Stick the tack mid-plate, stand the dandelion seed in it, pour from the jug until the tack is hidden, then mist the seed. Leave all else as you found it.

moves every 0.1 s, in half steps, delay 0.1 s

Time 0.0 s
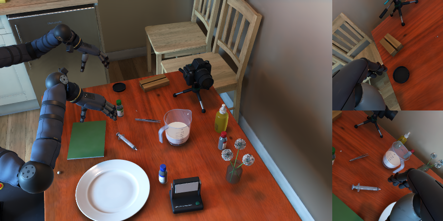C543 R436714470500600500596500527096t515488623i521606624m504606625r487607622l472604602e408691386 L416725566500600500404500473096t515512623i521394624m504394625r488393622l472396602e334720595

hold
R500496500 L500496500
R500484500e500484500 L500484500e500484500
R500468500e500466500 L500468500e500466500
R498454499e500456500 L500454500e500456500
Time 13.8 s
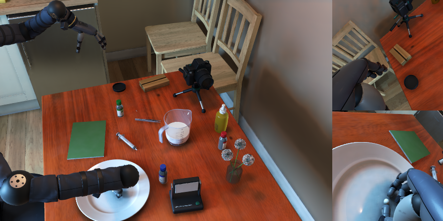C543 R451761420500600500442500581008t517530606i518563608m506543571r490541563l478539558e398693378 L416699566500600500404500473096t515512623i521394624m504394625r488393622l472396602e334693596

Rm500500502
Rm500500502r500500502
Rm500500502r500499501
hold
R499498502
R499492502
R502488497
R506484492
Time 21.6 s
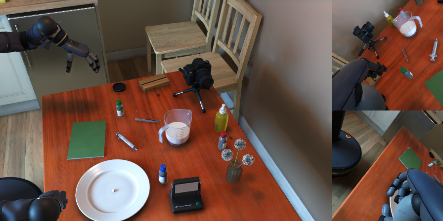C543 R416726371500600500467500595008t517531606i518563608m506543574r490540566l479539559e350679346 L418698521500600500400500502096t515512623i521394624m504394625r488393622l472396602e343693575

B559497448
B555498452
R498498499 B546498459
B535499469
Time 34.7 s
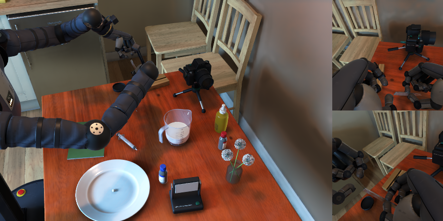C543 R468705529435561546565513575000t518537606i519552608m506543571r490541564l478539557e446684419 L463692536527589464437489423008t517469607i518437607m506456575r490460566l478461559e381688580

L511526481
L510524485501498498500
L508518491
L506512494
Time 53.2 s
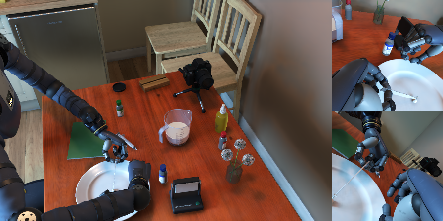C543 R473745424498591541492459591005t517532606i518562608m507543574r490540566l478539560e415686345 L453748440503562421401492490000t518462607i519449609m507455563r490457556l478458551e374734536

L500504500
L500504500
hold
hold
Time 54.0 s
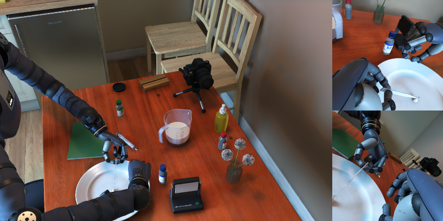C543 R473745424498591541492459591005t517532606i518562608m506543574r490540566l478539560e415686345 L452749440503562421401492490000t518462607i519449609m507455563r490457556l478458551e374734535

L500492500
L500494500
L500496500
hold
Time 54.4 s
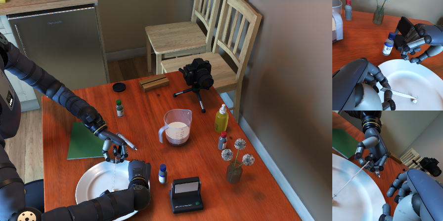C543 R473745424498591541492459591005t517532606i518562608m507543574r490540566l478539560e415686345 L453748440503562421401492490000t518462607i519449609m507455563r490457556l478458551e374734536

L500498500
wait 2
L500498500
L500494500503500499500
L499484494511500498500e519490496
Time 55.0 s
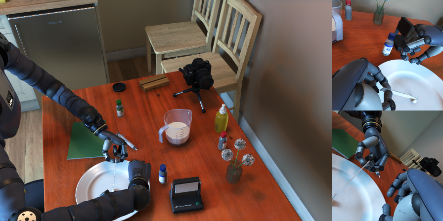C543 R473745424498591541492459591005t517532606i518562608m507543574r490540566l478539560e415686345 L453747440503562422401492490000t518462607i519449609m507455563r490457556l478458551e374734535

L498478489522500496500t501489494i503512491
L497474486527500496500
L497476486527500496500
L498484492517500497500
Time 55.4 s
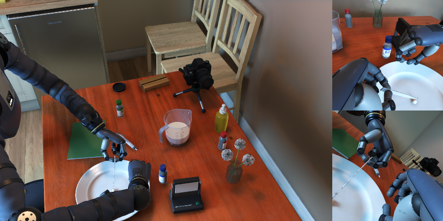C543 R473745424498591541492459591005t517532606i518562608m506543574r490540566l478539560e415686345 L452743439505573432401496489000t518462607i519450608m507455563r490457556l478458551e380731533

hold
hold
hold
L500504500
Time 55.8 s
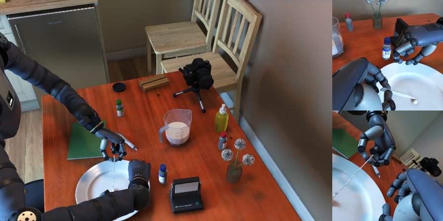C543 R473745424498591541492459591005t517532606i518562608m507543574r490540566l478539560e415686345 L452742438506577436401498488000t518462607i519450608m507455563r490457556l478458551e382730531

L499506497
L498508499
L500506500
L499506502
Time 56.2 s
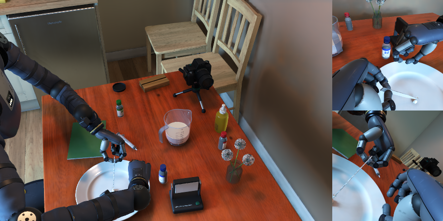C543 R473745424498591541492459591005t517532606i518562608m507543574r490540566l478539560e415686345 L452743438506577436401498489000t518462607i519450608m507455563r490457556l478458551e382730531

L499506502
L499506502
L501506503
hold
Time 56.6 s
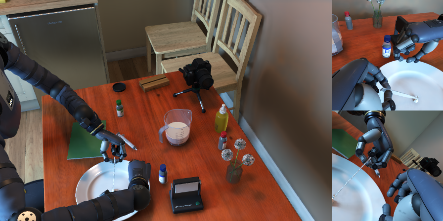C543 R473745424498591541492459591005t517532606i518562608m506543574r490540566l478539560e415686345 L452745438506577436401498489000t518462607i519450608m507455563r490457556l478458551e381731531

hold
hold
L498498499
L498496499
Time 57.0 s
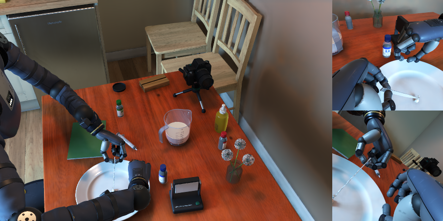C543 R473745424498591541492459591005t517532606i518562608m506543574r490540566l478539560e415686345 L452745438506577436401498489000t518462607i519450608m507455563r490457556l478458551e381731531

L499494497
L501492498
hold
L500496500
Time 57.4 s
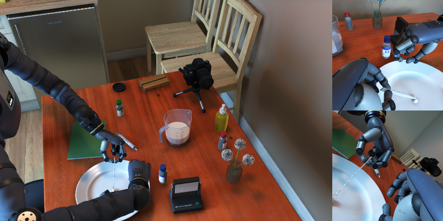C543 R473745424498591541492459591005t517532606i518562608m506543574r490540566l478539560e415686345 L452744438506577436401498488000t518462607i519450608m507455563r490457556l478458551e382730531

hold
hold
hold
R480490491494506498500t500497500i499503500
R457480481488512499500 L500502500
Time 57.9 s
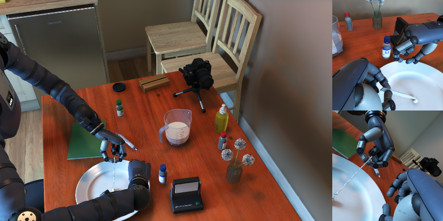C543 R473745424498591541492459591005t517532606i518562608m506543574r490540566l478539560e415686345 L452743438506577436401498488000t518462607i519450608m507455563r490457556l478458551e382730531

R434468470483518500500
R421464463477522502500 L497502501
R429470466478526504500
R449482475480530508500
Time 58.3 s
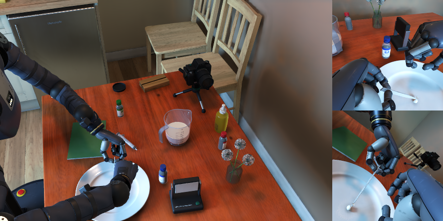C543 R460740418503596529504471596009t517529606i517565608m507543574r490540566l478539560e403674335 L452744438506576436401498489000t518462607i519450608m507455563r490457556l478458551e382730531

R476496486482532509500
R494508494483532510500
R504514498487532513500
R508516498487534513500 L500500500
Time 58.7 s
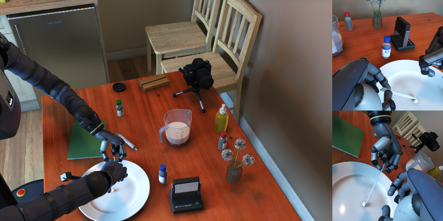C543 R454738413502599514527486595009t517529606i517565608m507543574r490540566l478539560e396667331 L452744438506577436401498489000t518462607i519450608m507455563r490457556l478458551e381730531

R508518498487536513500
R507518500487534513500
R507520500486534510500
R508522498487536508500
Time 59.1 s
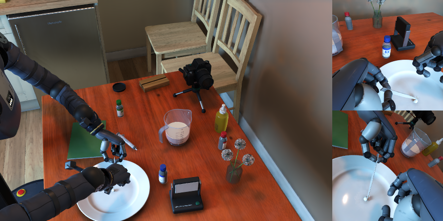C543 R455742413495600504551499586009t517529606i517565608m507543574r490540566l478539560e398669332 L452744438506577436401498488000t518462607i519450608m507455563r490457556l478458551e381731531

R507526497491536503500
R504530498494536498500
R499536497497536493500
R499538497500536490500
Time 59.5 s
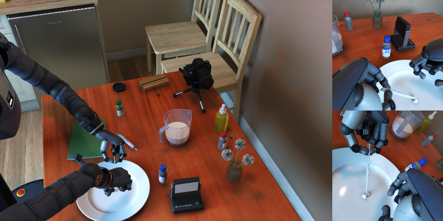C543 R456748412493600499572506570009t517529606i517565608m507543574r490540566l478539560e400672333 L452744438506577436401498488000t518462607i519450608m507455563r490457556l478458551e381731531

R498532499501530488500
R500524500501520491500 L500500500
R499512502501510496500
R500504500
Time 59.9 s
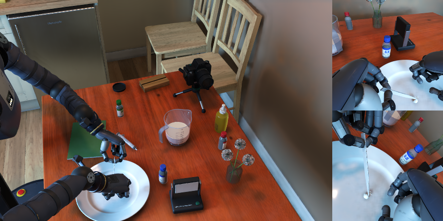C543 R456755412499600500585500553009t517529606i517565608m507543574r490540566l478539560e400674334 L452744438506577436401498489000t518462607i519450608m507455563r490457556l478458551e381731531

hold
hold
R498504503
R494508508
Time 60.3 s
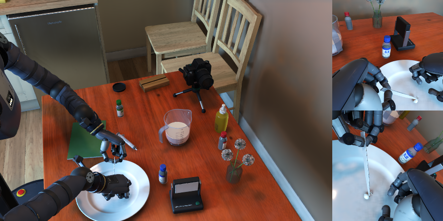C543 R456755412500600500586500551009t517529606i517565608m507543574r490540566l478539560e400675334 L452744438506577436401498489000t518462607i519450608m507455563r490457556l478458551e381731531

R490514515e511506505
R487518520
R488516521
R485516519
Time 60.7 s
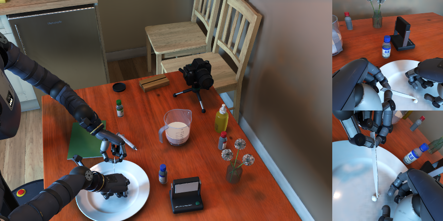C543 R454759415500600500586500552009t517529606i517565608m507543574r490540566l478539560e402677335 L452744438506577436401498488000t518462607i519450608m507455563r490457556l478458551e381730531

R489512517
R490510515
R493506510
R496504507
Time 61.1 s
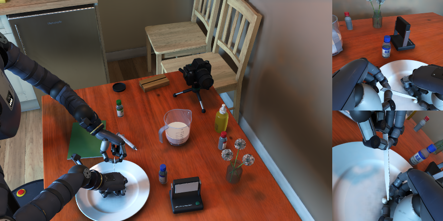C543 R452761418500600500586500552009t517529606i517565608m507543574r490540566l478539560e404680336 L452744438506577436401498489000t518462607i519450608m507455563r490457556l478458551e381730531

hold
R499500502
hold
Ri500501500
Rt500504500i500496500
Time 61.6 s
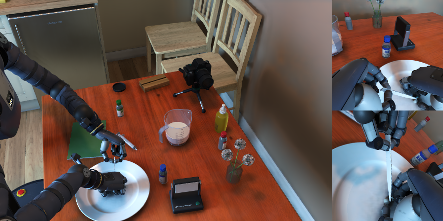C543 R452761419500600500586500552009t517529606i518564608m507543574r490540566l478539560e404680337 L452744438506577436401498489000t518462607i519450608m507455563r490457556l478458551e381731531

Rt500505500
Ri500495500
Ri500495500
Ri500495500
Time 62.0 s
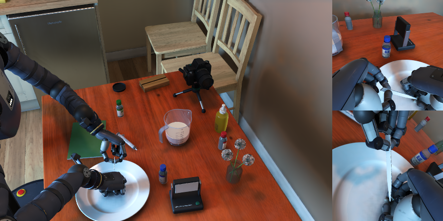C543 R452761419500600500586500552003t517534606i518560608m507543574r490540566l478539560e404680337 L452744438506577436401498488000t518462607i519450608m507455563r490457556l478458551e381731531

Rt500501500i500495500 Lt500489494i503512490
Rt500502500i500495500
Rt500499500i500499500
Rt501501498i501498498m500500498r500501499l501500498
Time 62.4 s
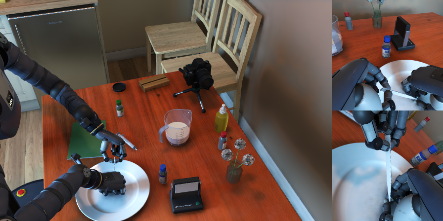C543 R452761419500600500586500552000t517534607i518556608m507543574r490540566l478539560e404680337 L452744438506577436401498488000t518462607i519449608m507455563r490457556l478458551e381730531

Rm500500497r500500497
Rt500503499i500497499m500500497l501500497
Rm500500497r500500497
Rm500500497l500500498
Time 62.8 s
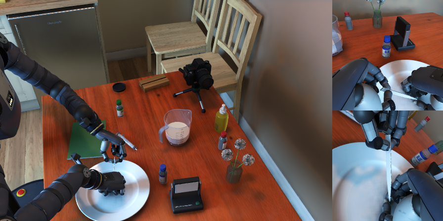C543 R452761419500600500586500552000t518534606i519556607m507543571r490540564l479539558e404680337 L452744438506577436401498488000t518462607i519449608m507455563r490457556l478458551e381731531

Rr500501498l500501498
hold
hold
hold
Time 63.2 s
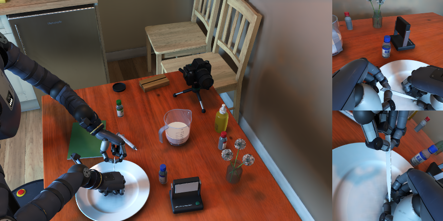C543 R452761419500600500586500552000t517534606i519556608m507543569r490541561l479540555e404680337 L452744438506577436401498489000t518462607i519449608m507455563r490457556l478458551e381730531

hold
hold
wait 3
L500498500
L500496500
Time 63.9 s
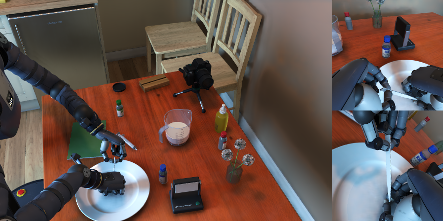C543 R452761419500600500586500552000t517534606i519556608m507543569r490541561l479540555e404680337 L452744438506577436401498488000t518462607i519449608m507455563r490457556l478458551e381731531

L500494500
L500492500
L500490500
L500490500
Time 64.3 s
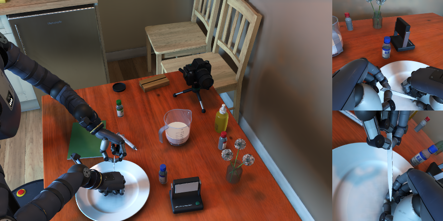C543 R452761419500600500586500552000t517534606i519556608m507543569r490541561l479540555e404680337 L452743438506577436401498488000t518462607i519449608m507455563r490457556l478458551e382730531

L500490500
L501488503
L500486510
L500484517
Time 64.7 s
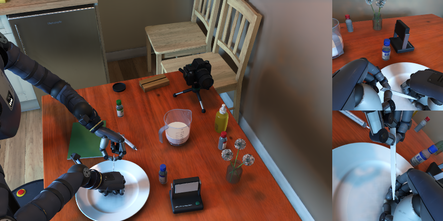C543 R452761419500600500586500552000t517534606i519556608m507543569r490541561l479540555e404680337 L452740438506576436401498489000t518462607i519449608m507455563r490457556l478458551e383730531

L501480520
L501480520
L502486516e508490517
L502490511
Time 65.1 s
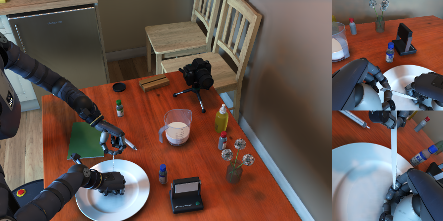C543 R452761419500600500586500552000t517534606i519556608m507543569r490541561l479540555e404680337 L452736442506577436401498488000t518462607i519449608m507455563r490457556l478458551e383729534

hold
hold
hold
R500498500 L501498506
R500494500 L501496513
